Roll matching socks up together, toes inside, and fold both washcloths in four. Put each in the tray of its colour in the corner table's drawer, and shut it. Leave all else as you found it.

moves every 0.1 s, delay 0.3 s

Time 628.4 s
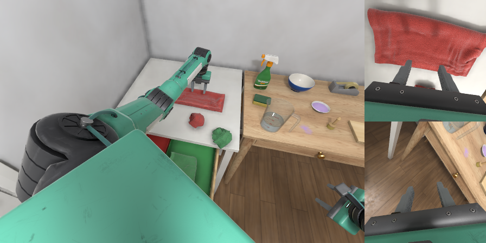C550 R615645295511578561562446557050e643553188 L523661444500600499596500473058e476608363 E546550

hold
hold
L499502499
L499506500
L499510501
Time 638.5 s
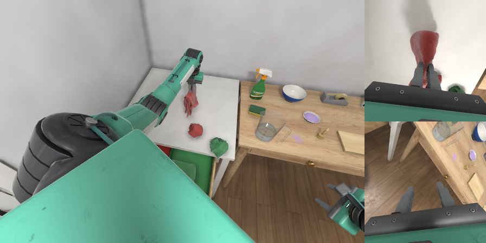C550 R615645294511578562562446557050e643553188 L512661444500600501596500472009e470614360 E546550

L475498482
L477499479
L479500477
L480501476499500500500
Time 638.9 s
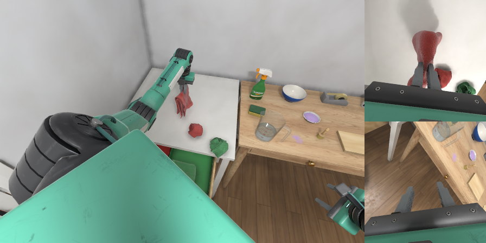C550 R615645295511578561562446557050e643553188 L500659440500600501596500472009e459619357 E546550

L480501476
L480500476
L480500475
L481501476
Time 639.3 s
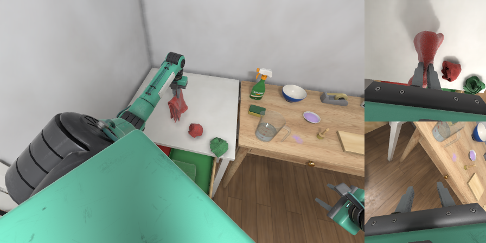C550 R615645295511578562562446557050e643553189 L491660431500600501596500472009e448625350 E546550

L483501479
L486500483
L490500487
L493500491
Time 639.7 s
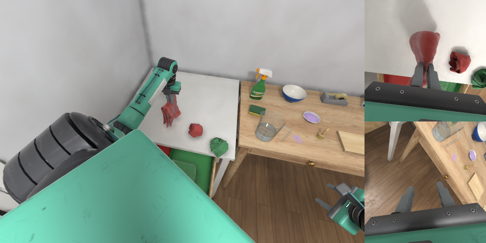C550 R615645295511578562562446557050e643553189 L482660422500600501596500472009e438630343 E546550

L496499495
hold
hold
hold
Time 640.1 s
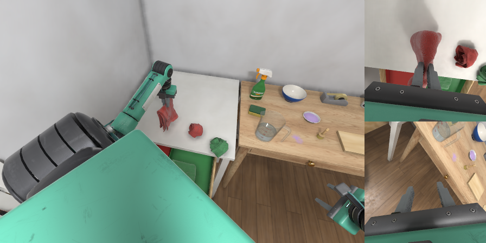C550 R615645295511578561562446557050e643553189 L478661416500600500596500472009e433632339 E546550

hold
hold
hold
hold
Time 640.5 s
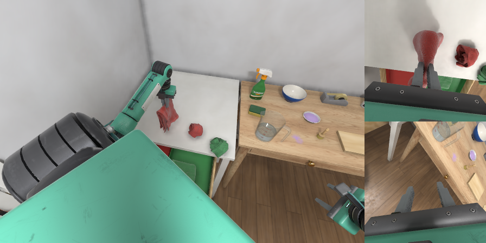C550 R615645295511578561562446557050e643553189 L477661416500600500596500472009e433632338 E546550

hold
hold
hold
hold
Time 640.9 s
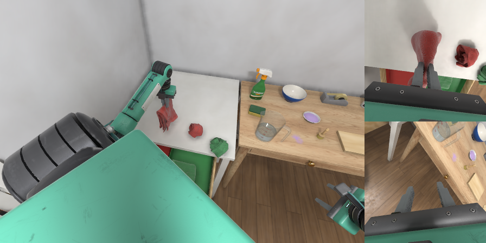C550 R615645295511578561562446557050e643553189 L477661416500600500596500472009e433632338 E546550

hold
hold
hold
hold
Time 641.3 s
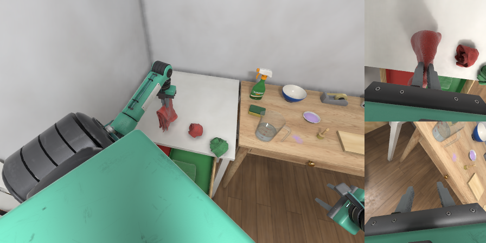C550 R615645295511578561562446557050e643553189 L477661416500600500596500472009e433632338 E546550

hold
L501499498
L503499499 B500500502
L505499499 B500500503
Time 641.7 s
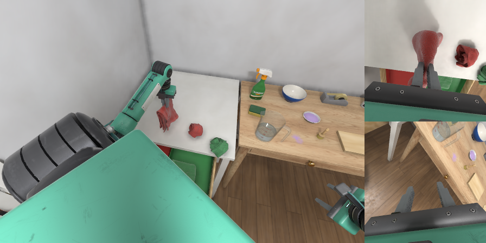C550 R615645295511578561562446557050e643553189 L477661416500600500596500472009e433632338 E546550

L506498499500501499500 B500500505
L508498499 B500500507
L511499500500502500500 B500500509
L513499500500502500500 B500500510
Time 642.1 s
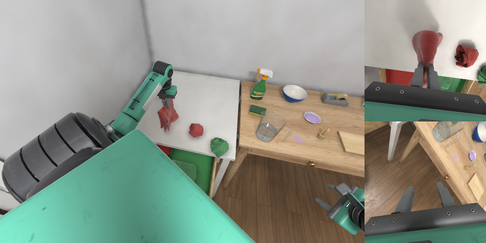C550 R615645295511578562562446557050e643553189 L479661416500600500596500472009e434632339 E546550

L515499499500502500500 B500500511
L517498499500502500500 B500500512
L519498499500503500500 B500500514
L521498499501503500500 B500500515
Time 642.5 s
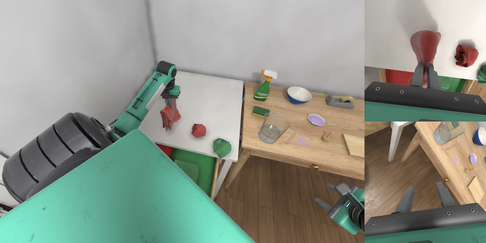C550 R615645295511578561562446557050e643553189 L483661416500600500595500469009e437632340 E546550

L522499499501503500500 B500500517
L524499499500504500500 B500500518
L525498498500504499500 B500500519
L527498497500504499500 B500500520
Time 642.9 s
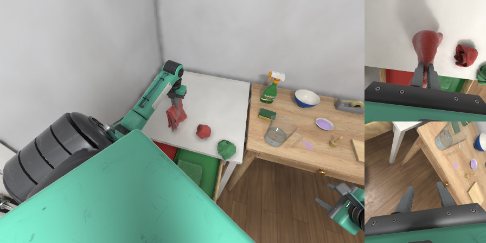C550 R615645295511578561562446557050e643553189 L491661416500600500594500466009e442632342 E546550

L528499497500504500500 B500500521
L529498497500504500500 B500500522
L530498496501505500500 B500500522
L530499495501505500500 B500500523
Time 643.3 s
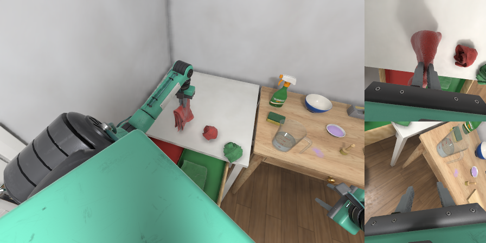C550 R615645295511578561562446557050e643553189 L502661415501600500592499460009e448632343 E546550

L531498495500505500500 B500500524
L532498494500505499500 B500500525
L532498494500505499500 B500500525
L533499493500505500500 B500500525
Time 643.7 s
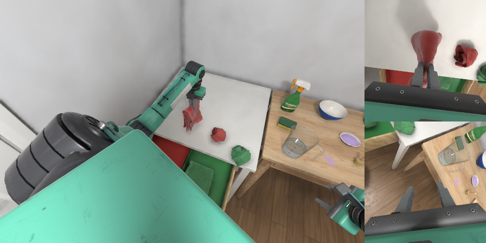C550 R615645295511578561562446557050e643553189 L515661414500600500589500454009e457631345 E546550

L533499492500504500500 B500500525
L533498491501505500500 B500500525
L532498491501505500500 B500500525
L531498491500505500500 B500500524
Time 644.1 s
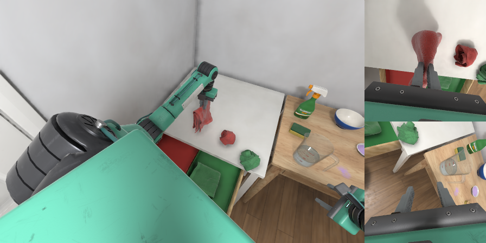C550 R615645295511578561562446557050e643553189 L529661412500600500585500448009e467629346 E546550

L531498490500505499500 B500500524
L531498489500505499500 B500500524
L529499489500504500500 B500500524
L528499489500504500500 B500500524
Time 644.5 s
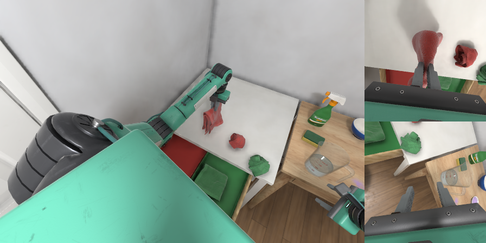C550 R615645295511578561562446557050e643553189 L543661408500600500581500442009e476628346 E546550

L527499489500504500500 B500500523
L526498489500505500500 B500500522
L525498489500504500500 B500500521
L524498489501504499500 B500500520
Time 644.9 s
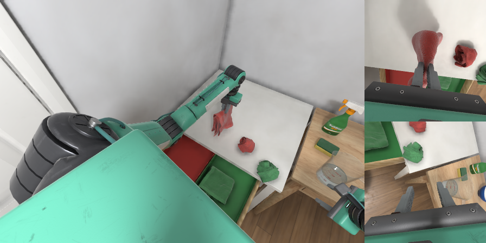C550 R615645295511578562562446557050e642553189 L556661404500600500577500436009e485625345 E546550

L523499489500504499500 B500500519
R499499499 L520498490500503500500 B500500517
L519498490500503500500 B500500516
L517499490501503500500 B500500515
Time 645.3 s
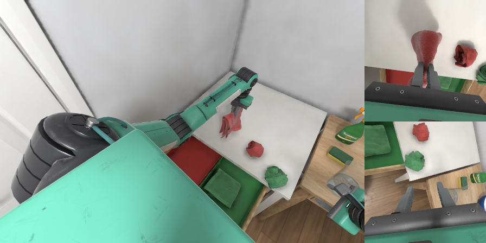C550 R615645295511578562562446557050e642553189 L567661399500600500573500431009e493623344 E546550

L516499491500503500500 B500500514
L514498492500502500500 B500500513
L512499493500502500500 B500500511
L510499493500502499500 B500500510
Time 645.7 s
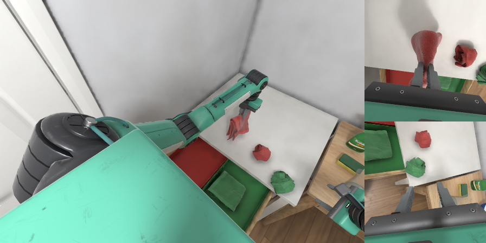C550 R615645295511578562562446557050e642553189 L575661395500600500569500428009e499621342 E546550

L508498494 B500500508
L506498495500501500500 B500500507
L504499496 B500500505
L503499497 B500500503
